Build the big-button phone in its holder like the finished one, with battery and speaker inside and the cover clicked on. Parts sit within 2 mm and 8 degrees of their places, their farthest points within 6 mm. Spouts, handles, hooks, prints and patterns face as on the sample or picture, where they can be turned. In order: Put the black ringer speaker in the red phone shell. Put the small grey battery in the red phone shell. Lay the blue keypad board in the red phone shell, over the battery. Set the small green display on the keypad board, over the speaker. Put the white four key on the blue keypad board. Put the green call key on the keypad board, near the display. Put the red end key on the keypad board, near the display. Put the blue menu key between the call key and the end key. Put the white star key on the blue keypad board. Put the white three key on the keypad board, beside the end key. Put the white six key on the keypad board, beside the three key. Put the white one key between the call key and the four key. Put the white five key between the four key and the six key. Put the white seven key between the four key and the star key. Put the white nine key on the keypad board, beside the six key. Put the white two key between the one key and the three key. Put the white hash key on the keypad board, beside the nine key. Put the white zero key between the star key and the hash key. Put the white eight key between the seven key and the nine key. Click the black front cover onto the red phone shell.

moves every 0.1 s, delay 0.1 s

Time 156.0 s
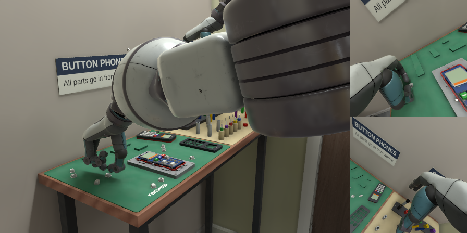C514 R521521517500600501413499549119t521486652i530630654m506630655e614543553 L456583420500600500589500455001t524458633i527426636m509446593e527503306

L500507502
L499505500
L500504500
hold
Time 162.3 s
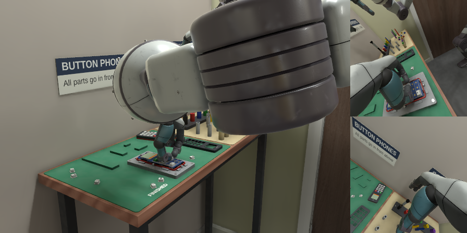C514 R521521517500600501413499549119t521486652i530630654m506630655e614543553 L497581438500600499454499411001t524457633i527428636m509445579e521505316

L499491500t500501500i500498500m500500507
L495491497500498500500m500501509
L488492494500496500500t500501500m500500508
L477493487500493500500m500500506e503492493
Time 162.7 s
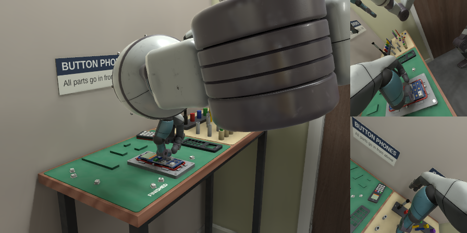C514 R521521517500600501413499549119t521486652i530630654m506630655e614543553 L496578438500600499455499411001t524458633i527426636m509446586e521504316

L466494482500490500500e504492491
L457495478500487500500e505494490
L454498476500486500500m500500501e505497491
L452499475500486500500e504496493
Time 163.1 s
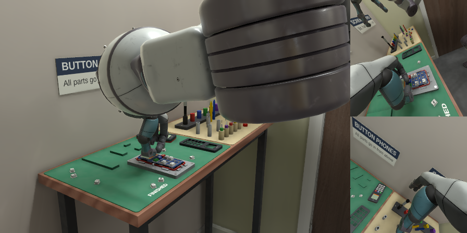C514 R521521517500600501413499549119t521486652i530630654m506630655e614543553 L484576431500600499466499406002t524458633i527426636m509446592e523502312

L452501475500486501500
L452503475500485501500
L454505475500485501500
L459507477500487501500
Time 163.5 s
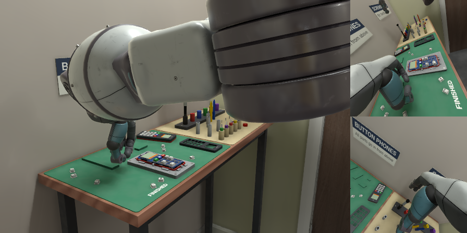C514 R521521517500600501413499549119t521486652i530630654m506630655e614543553 L464576421500600499486499401002t524458633i527426636m509446592e524501311

L465508481500489501500e499499501
L476508487500492501500
L485508493499495501500
L494506497
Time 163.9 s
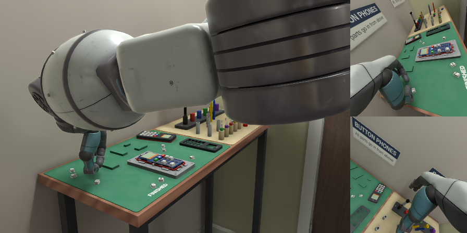C514 R521521517500600501413499549119t521486652i530630654m506630655e614543553 L450579413500600500502500400002t524458633i527426636m509446592e524502311

hold
hold
hold
hold
L503503499
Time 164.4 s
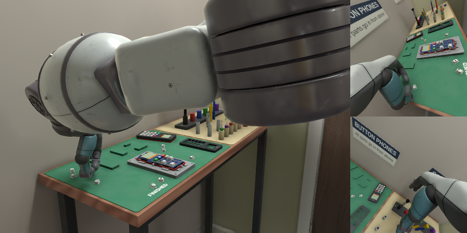C514 R521521517500600501413499549119t521486652i530630654m506630655e614543553 L448580413500600499504499400002t524458633i527426636m509446592e523502311

L506507499
L507510498
L506510498
L504509498
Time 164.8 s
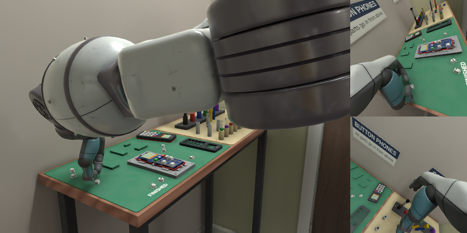C514 R521521517500600501413499549119t521486652i530630654m506630655e614543553 L450582412500600499504499400002t524458633i527426636m509446592e524503310

L502508499
L501506500
L500504500
hold
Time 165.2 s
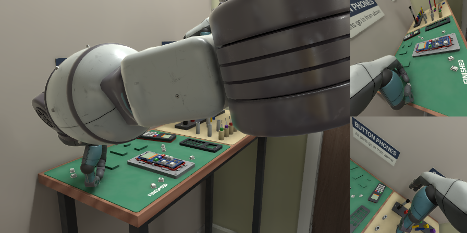C514 R521521517500600501413499549119t521486652i530630654m506630655e614543553 L451586412500600499504499400002t524458633i527426636m509446592e525504310

L500500500
Lt500498500i500502500
Lt500495500i500505500
Li500505500
Lt500496500i500506500
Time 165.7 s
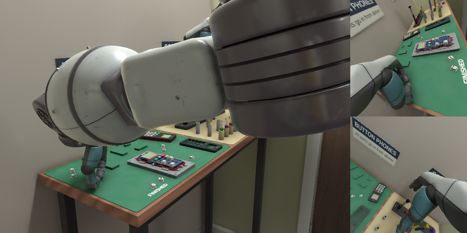C514 R521521517500600501413499549119t521486652i530630654m506630655e614543553 L451586412500600499504499400000t524456633i527428636m509446592e525504310

Lt501499499i501502498
Lt501497498i501504497m500500497
Lt501495497i501505496m500501496
Lm500500496
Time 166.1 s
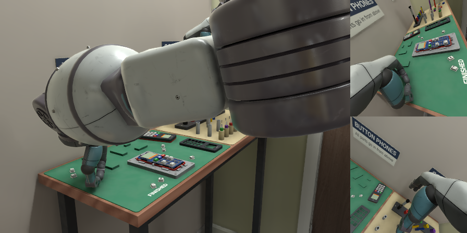C514 R521521517500600501413499549119t521486652i530630654m506630655e614543553 L451586412500600499504499400000t524456634i527429636m509446592e525504310

Lt501494497m500500496
Lm500500496
Lm500500496
hold
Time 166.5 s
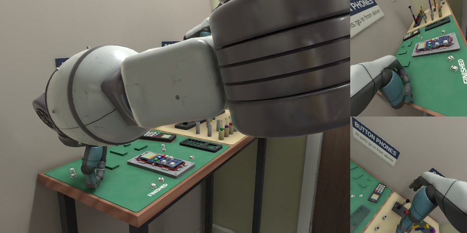C514 R521521517500600501413499549119t521486652i530630654m506630655e614543553 L451586412500600499504499400000t524456634i527429636m509446586e525504310

L500499500m500500496
L500497500
L500495500m500500497
L500492500m500499498
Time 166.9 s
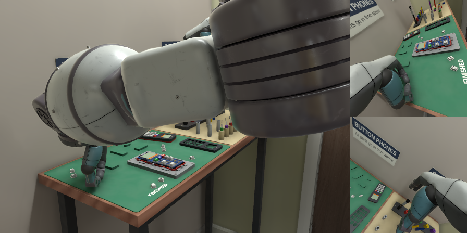C514 R521521517500600501413499549119t521486652i530630654m506630655e614543553 L451586412500600499504499400000t524456634i527429636m509446582e525504310

L501491501500498500500
L503490502500494500500m500498498
L507492503500486500500
L511492505500478500500
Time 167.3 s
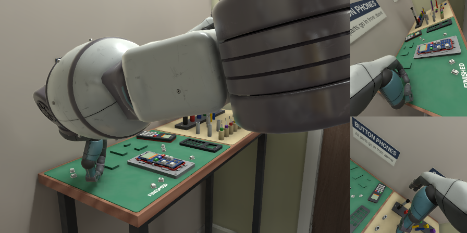C514 R521521517500600501413499549119t521486652i530630654m506630655e614543553 L452582412500600499507499400000t524456634i527429636m509445579e525502309

L514493507500472500500
L514493508501471500500e509488486
L515495508501472500500e509492487
L514496508500473501500e506497492
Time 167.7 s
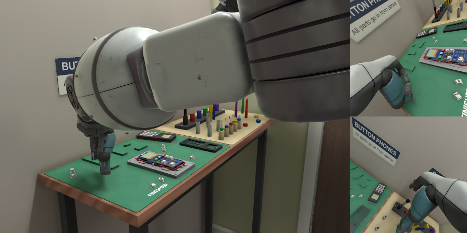C514 R521521517500600501413499549119t521486652i530630654m506630655e614543553 L457579415500600499541499409000t524456634i527429636m509444578e529498302

L515498507500472500500
L514497507500471500500
L514496508500470500500
L515496510500467501500
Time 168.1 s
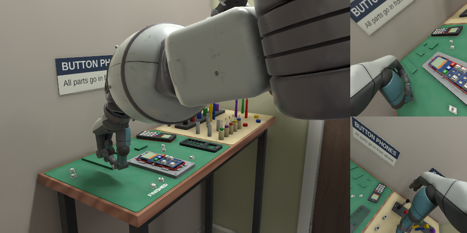C514 R521521517500600501413499549119t521486652i530630654m506630655e614543553 L462578417501600499569499427000t524456634i527429636m509444578e531498300

L518497511500463501500
L519498511500460501500e485511522
L520499512499459500500e479513533
L520500512499459500500e477515539
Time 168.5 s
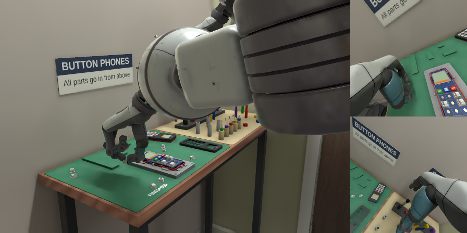C514 R521521517500600501413499549119t521486652i530630654m506630655e614543553 L469576422500600501596500474000t524456634i527429636m509444578e528502305

L522501512499458500500e476518544
L521501511498458500500e477520547
L521501512498458499500e478521551
L521502512498458499500e481520552
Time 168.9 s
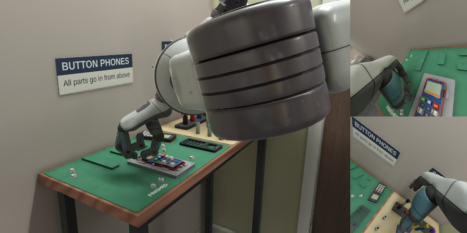C514 R521521517500600501413499549119t521486652i530630654m506630655e614543553 L478576426499600501595501531000t524456634i527429636m509444578e519508320

L521504512498460498500e481508551
L519504511498464498500e480488546
L515503509498470499500e481474539
L510502506498479499500e486475529
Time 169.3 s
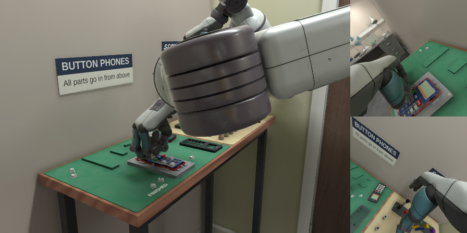C514 R521521517500600501413499549119t521486652i530630654m506630655e614543553 L485577430499600501565500576000t524456634i527429636m509444578e512511339

L506502503499487498500e492484518
L503502501499494498500
hold
L501500500
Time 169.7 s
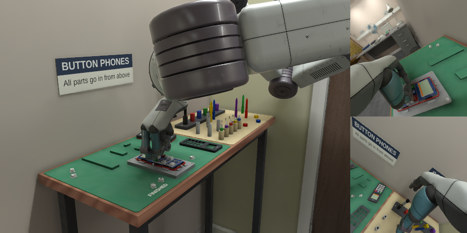C514 R521521517500600501413499549119t521486652i530630654m506630655e614543553 L488578432499600500547500588000t524456634i527429636m509444578e509504346

hold
hold
hold
L501502501e499497502
L503504502e498494503
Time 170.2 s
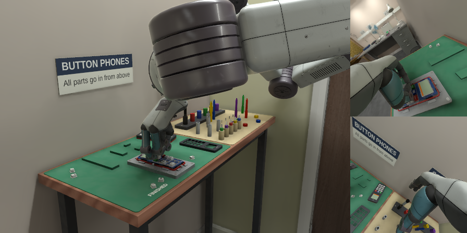C514 R521521517500600501413499549119t521486652i530630654m506630655e614543553 L488578432500600500548501588000t524456634i527429636m509444578e508504347

L503504502e498493504
L502504501e498492503
Le498491503
L500503500
